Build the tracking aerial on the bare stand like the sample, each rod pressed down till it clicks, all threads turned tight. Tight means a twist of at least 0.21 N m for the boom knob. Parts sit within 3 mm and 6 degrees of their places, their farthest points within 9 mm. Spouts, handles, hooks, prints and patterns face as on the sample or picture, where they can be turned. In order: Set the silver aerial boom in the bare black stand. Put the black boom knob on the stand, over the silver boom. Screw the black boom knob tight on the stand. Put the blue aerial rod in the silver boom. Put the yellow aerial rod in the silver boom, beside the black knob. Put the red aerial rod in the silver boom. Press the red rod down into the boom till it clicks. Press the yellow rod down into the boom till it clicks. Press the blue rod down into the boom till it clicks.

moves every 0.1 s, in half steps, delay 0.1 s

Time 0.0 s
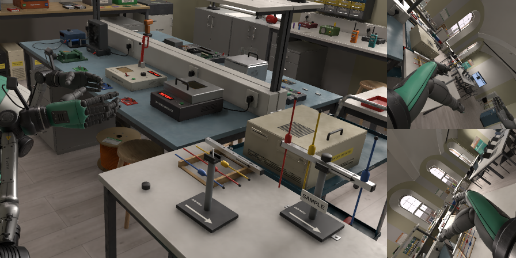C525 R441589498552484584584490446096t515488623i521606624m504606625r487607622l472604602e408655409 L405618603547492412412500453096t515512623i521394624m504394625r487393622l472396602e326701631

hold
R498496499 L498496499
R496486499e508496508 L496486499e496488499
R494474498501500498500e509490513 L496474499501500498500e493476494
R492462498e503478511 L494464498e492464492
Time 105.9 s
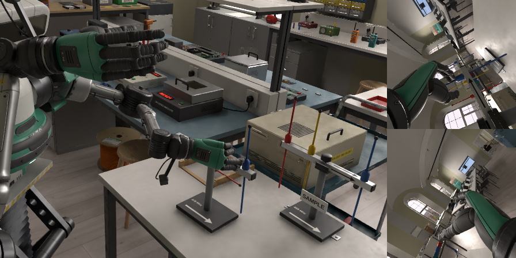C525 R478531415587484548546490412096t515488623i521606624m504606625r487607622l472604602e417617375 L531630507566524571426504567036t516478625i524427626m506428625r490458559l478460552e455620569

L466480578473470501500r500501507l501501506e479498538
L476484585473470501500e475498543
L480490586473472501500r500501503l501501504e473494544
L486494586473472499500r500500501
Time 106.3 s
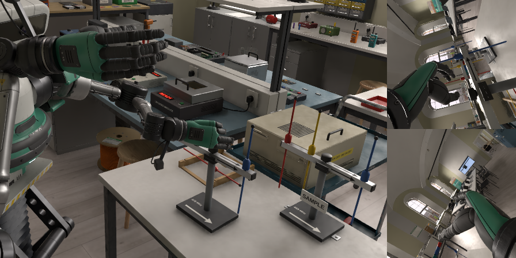C525 R478531415587484548546490412096t515488623i521606624m504606625r487607622l472604602e417617375 L524627525551540576414516548038t515479625i524426626m506427625r490460565l479461559e450620579

L490496587473472499500r500500501
L494504588475472501500
L498506587475472501500
L503510584473472501500
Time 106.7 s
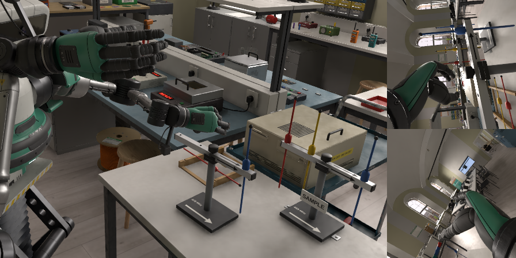C525 R478531415587484548546490412096t515488623i521606624m504606625r487607622l472604602e417617375 L522628543535555576406524526038t515479625i524426626m506427625r490460566l479461560e443618588

L506514583473472499500
L510520582473472499500
L513522580473472501500e476482526
L515526579475472501500
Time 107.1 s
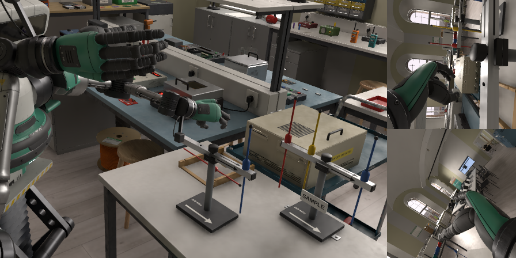C525 R478531415587484548546490412096t515488623i521606624m504606625r487607622l472604602e417617375 L524633561520570568404527501038t515479625i524426626m506427625r490460566l479461560e437615594

L518530578475472499500
L521536574473474499500
L524540571473474499500
L526546570473472499500
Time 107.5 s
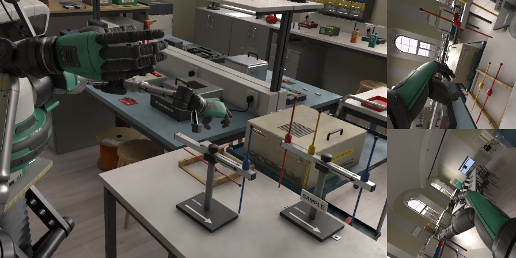C525 R478531415587484548546490412096t515488623i521606624m504606625r487607622l472604602e417617375 L528641577508583556406525477038t515479625i524426626m506427625r490460566l479461560e433614597

L531552567473472499500
L534560564473474501500
L535566560473474499500
L536576556475474499500
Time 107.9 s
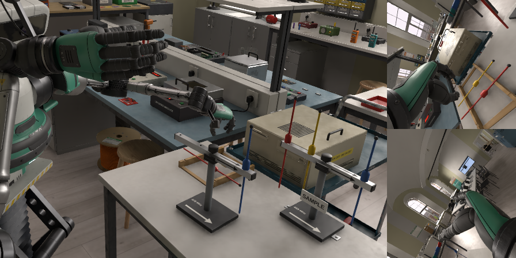C525 R478531415587484547546490412096t515488623i521606624m504606625r487607622l472604602e417617375 L534655590498592538413517453038t515479625i524426626m506427625r490460566l479461560e435617595

L537584552475476499500
L536590543480480498500e528524466
L532592534486484498500
L521584521492492498500
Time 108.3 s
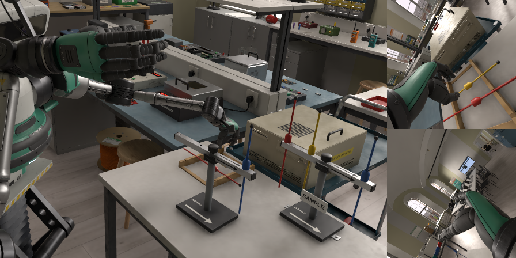C525 R478531415587484547546490412096t515488623i521606624m504606625r487607622l472604602e417617375 L542674599493597522422508438038t515479625i524426626m506427625r490460566l479461560e441623587

L511568511
L505538505
hold
hold
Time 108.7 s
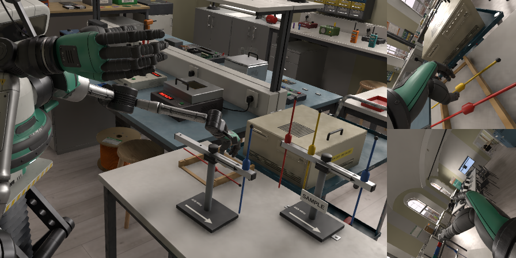C525 R478531415587484547546490412096t515488623i521606624m504606625r487607622l472604602e417617375 L543684601493598521422508437038t515479625i524426626m506427625r490460566l479461560e442626584

hold
hold
hold
L501500498
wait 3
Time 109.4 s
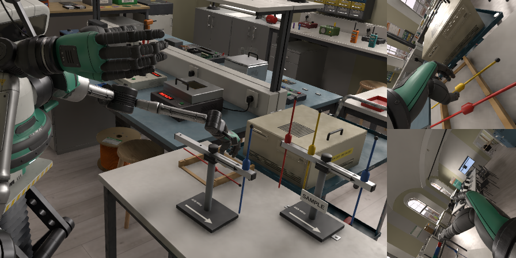C525 R478531415587484547546490412096t515488623i521606624m504606625r487607622l472604602e417617375 L543684601493598521422508438038t515479625i524426626m506427625r490460566l479461560e442626584

L501524504500498500500t500494500i500507500m500505500
L501546511
L500550508t500495500i500507500m500505500
L499540504t500495500i500507500m500505500
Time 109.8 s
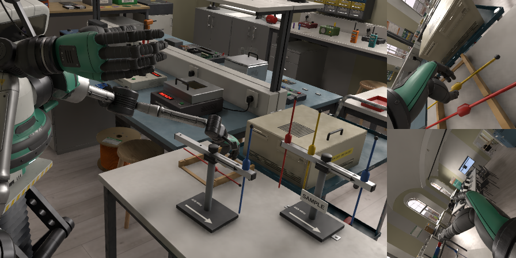C525 R478531415587484547546490412096t515488623i521606624m504606625r487607622l472604602e417617375 L544691602493598521423508437026t515474625i524433626m506432625r490460566l479461560e444628581

L498522499t500495500i500507500m500505500
L498506499t500495500i500507500m500505500
Lt500495500i500507499m500505500
Lt500500499i499502499m500505500
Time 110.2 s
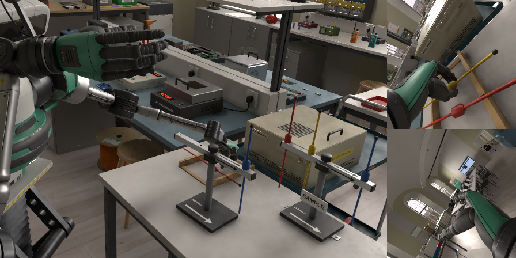C525 R478531415587484547546490412096t515488623i521606624m504606625r487607622l472604602e417617375 L543694602493598521423508437017t515470625i525440626m506437626r490460566l479461560e444629580

Lt500496499i499504499m500501500
Lt501490497i499506498m500502498r500500498l500500499
Lt501485496i499508498m500504498r500500497l501500497
Lt502484495i498508497m500505497r500500497
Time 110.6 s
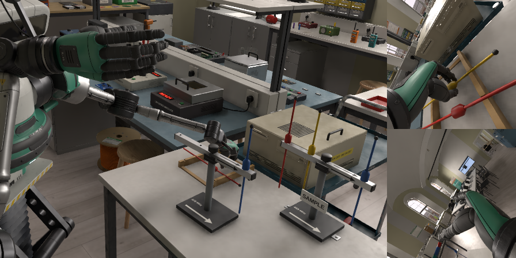C525 R478531415587484547546490412096t515488623i521606624m504606625r487607622l472604602e417617375 L543694602493598521423508437015t515469624i525441626m506438625r490460564l479461558e444629580

L500494500501498498500t501486496m500505498r500500497l501500497
L499468498499498496500t501488497i498507498m500504498r500500497
L496438493496496491500t501489497r500500497l500500498
L492426485493490481500r500500497l500500498
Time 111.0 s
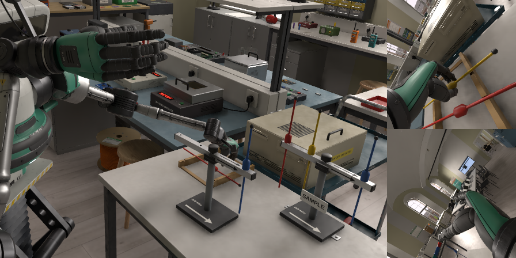C525 R478531415587484548546490412096t515488623i521606624m504606625r487607622l472604602e417617375 L543687601497598520424511435014t515469624i524441626m506438625r490460561l479461555e441628584

L488428478489484474500t502490498l500499498e465480544
L485432473488484470500i499506498r500499497l500499498
L483432470488484470500m500503499l500499498
L480432467488482470500t501490497
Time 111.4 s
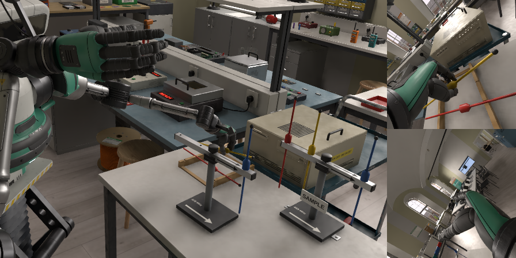C525 R478531415587484548546490412096t515488623i521606624m504606625r487607622l472604602e417617375 L541672595516598513436520426014t515469625i524442626m506439625r490459558l479460552e434624593

L481430465486482469500r499499499l500499499
L479428463486482469500
L478424461488482470500r500499499l500499499
L478422459488484468500
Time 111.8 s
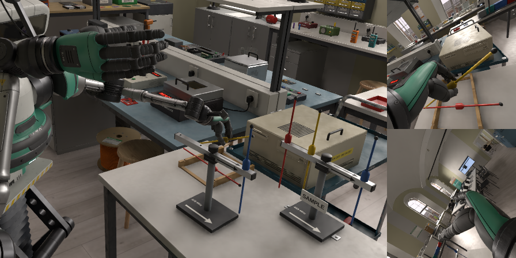C525 R478531415587484548546490412096t515488623i521606624m504606625r487607622l472604602e417617375 L537656587538592508452527417014t515469624i524442626m506438625r490458557l478459551e428621598

L477420456486484467500e487482515
L475418456486482469500e495486509
L476416454488482470500e504492501
L476414452488484468500e508502494
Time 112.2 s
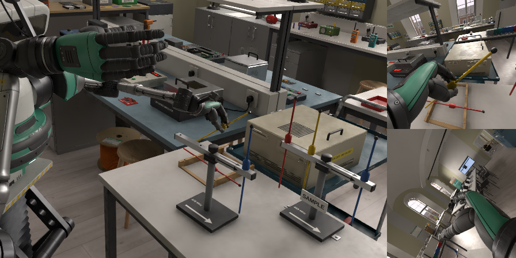C525 R478531415587484547546490412096t515488623i521606624m504606625r487607622l472604602e417617375 L532639578558581505469528409014t515469624i524442626m506438625r490458556l478459551e426618600

L475414449486484467500e514510487
L473414449486482469500e522516481
L471412446488482470500
L472412444488484468500
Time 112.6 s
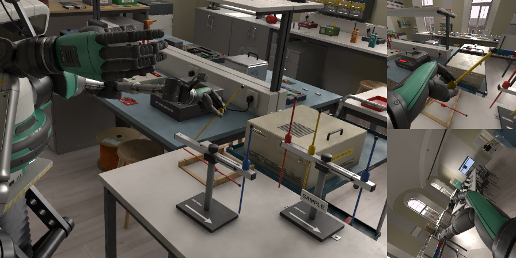C525 R478531415587484547546490412096t515488623i521606624m504606625r487607622l472604602e417617375 L527619567575566507488524404014t515469624i524442626m506438625r490458556l478459551e430621596

L474418445488484468500
L478430454491486473500
L480444461491488479500
L484450462493492479500i500504499r499499500e533556428
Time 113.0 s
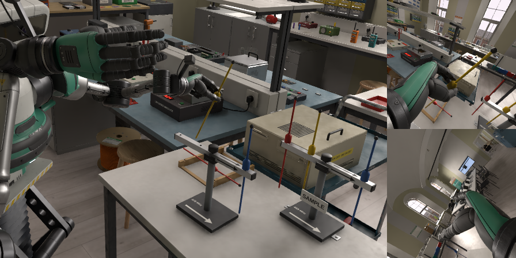C525 R478531415587484547546490412096t515488623i521606624m504606625r487607622l472604602e417617375 L522604557586550511502518402014t515469624i524442626m506438625r490458556l478459551e439624588

L481446457492490477500e532598380
L472442453489484472500e532592355
L468442445488482468500e530558365
L466448443488482468500e522534386
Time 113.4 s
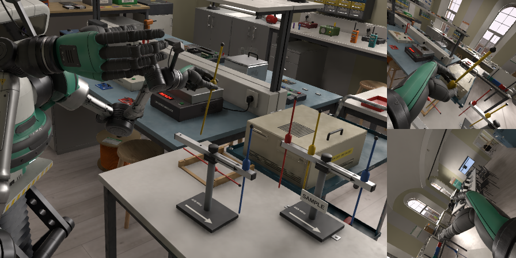C525 R478531415587484547546490412096t515488623i521606624m504606625r487607622l472604602e417617375 L516591547593533516514508401014t515469624i525441626m506438625r490457556l478459551e445641562

L470474450491484473500e503526414
L477510462495490480500e481534441
L488524478497494489500e476530466
L494514492
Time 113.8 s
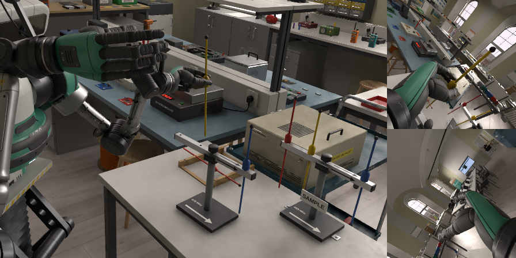C525 R478531415587484547546490412096t515488623i521606624m504606625r487607622l472604602e417617375 L511590539595520523523500403014t515469624i525441626m506438625r490457556l478459551e444647548

hold
hold
L502502501499500502500
L506512502495500509500e497508481
L507522504493500519500e492512462
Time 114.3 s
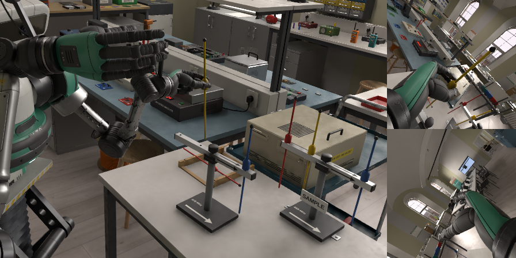C525 R478531415587484547546490412096t515488623i521606624m504606625r487607622l472604602e417617375 L511591539595521523524500403014t515469624i525441626m506438625r490457556l478459551e443648546

L505518504494500515500e494510471
hold
hold
hold
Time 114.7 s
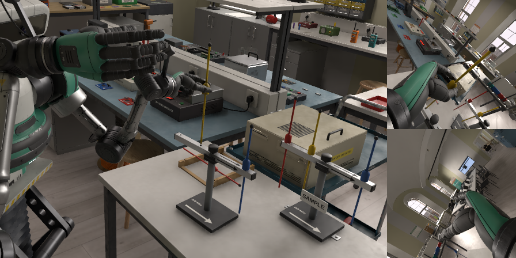C525 R478531415587484547546490412096t515488623i521606624m504606625r487607622l472604602e417617375 L512594539593530522524498403014t515469624i525441626m506438625r490457556l478459551e442649542

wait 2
L500502500
L498504501
L498506501
L499510502
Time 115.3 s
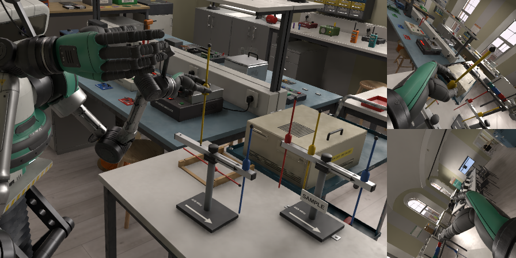C525 R478531415587484547546490412096t515488623i521606624m504606625r487607622l472604602e417617375 L512595540593530522524498403014t515469624i525441626m506438625r490457556l478459551e442650543

L500512500
L500510500
L498510499
L498508499
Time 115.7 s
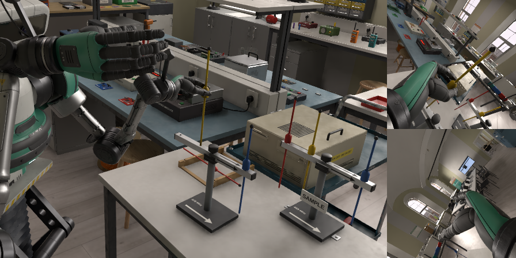C525 R478531415587484547546490412096t515488623i521606624m504606625r487607622l472604602e417617375 L512598540593530522524498403014t515469624i525441626m506438625r490457556l478459551e440651543

L500504500
hold
hold
L500530500
L498560499e451534503
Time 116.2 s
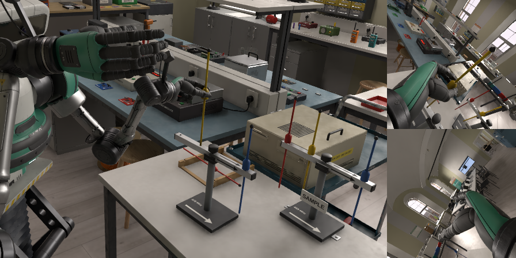C525 R478531415587484547546490412096t515488623i521606624m504606625r487607622l472604602e417617375 L512599540593530522524498403014t515469624i525441626m506438625r490457556l478459551e438653544

L498576499e435542496
L498578501e437536503
L498582499e442530515
L498582499e447524518
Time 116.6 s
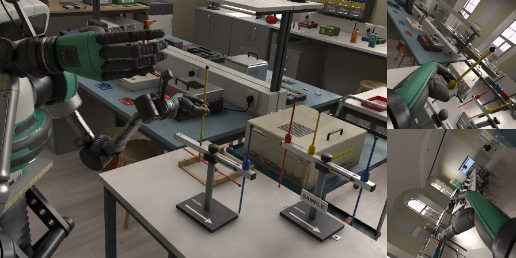C525 R478531415587484548546490412096t515488623i521606624m504606625r487607622l472604602e417617375 L512615540593529522524498403014t515469624i525441626m506438625r490457556l478459551e425660545

L498582499e451518518
L498578499e456514517
L498566499e465510513
L500550500
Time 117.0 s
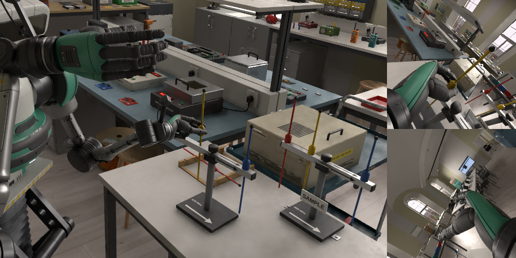C525 R478531415587484548546490412096t515488623i521606624m504606625r487607622l472604602e417617375 L512632539593529522524499403014t515469624i525441626m506438625r490457556l478459551e415663548

L500528500
hold
hold
L498498499
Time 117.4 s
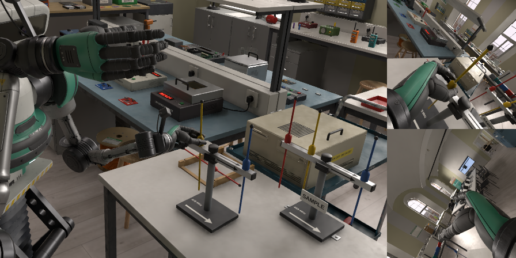C525 R478531415587484547546490412096t515488623i521606624m504606625r487607622l472604602e417617375 L512638539593529522524499403014t515468624i525441626m506438625r490457556l478459551e414664549

hold
hold
L498498499
Lt502492498i499505498m499504498
hold
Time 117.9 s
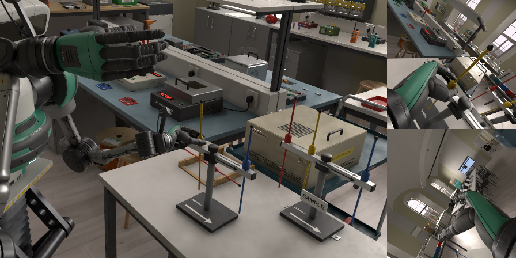C525 R478531415587484547546490412096t515488623i521606624m504606625r487607622l472604602e417617375 L512638539593529522524499403014t515469624i525442626m506438625r490457556l478459551e414664549

hold
L496496499t500496499i499502499m500502499
L494496498t499500500i500500501m501500500
L492496498t500501500i500499500m501499500
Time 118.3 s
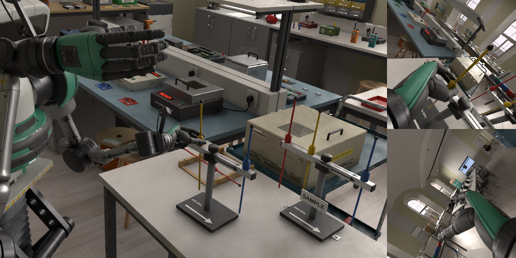C525 R478531415587484548546490412096t515488623i521606624m504606625r487607622l472604602e417617375 L512637539593529522524499403015t515469624i524441626m506437625r490457556l478459551e414664549

L490496497t500501500i500498500m500498500
L478490496t500502500m500498500
L463482492t500502500i500498500m500497500
L447474487t500508499i500488499m500492500r500501502l500500502
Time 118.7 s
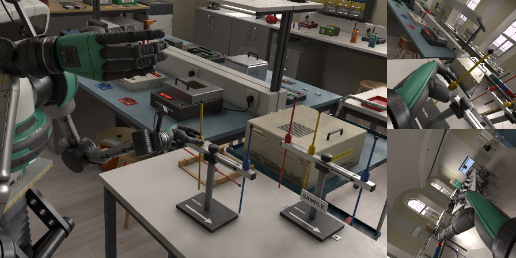C525 R478531415587484548546490412096t515488623i521606624m504606625r487607622l472604602e417617375 L507635538593529522524499403020t515472625i525439626m506435625r490457556l478459551e412664549

L437470487i499487499m500491500r500502506l500501503
L441472488t500506500i499491499m500494500r500500505l501502506e484504504
L453476489r500500503l500501503
L473486494r500500502l500500502
